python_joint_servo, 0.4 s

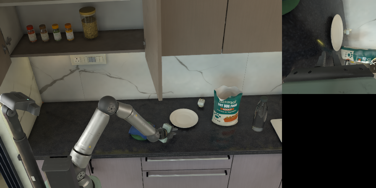R joints 43 38 -21 112 -34 -36 -57, 422 -545 36, 63 -60 -50, 36 -34 87, 22. Torso joints 388. Camera -1010 -435 1452, 79 5 -61, 2 -100 -5
arm.servo_j([0.746, 0.670, -0.363, 1.955, -0.601, -0.632, -0.999])
arm.gripper.move(0.022)
torso.move(0.388)

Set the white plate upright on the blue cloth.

arm.servo_j([0.867, 0.742, -0.270, 1.795, -0.946, -0.688, -0.855])
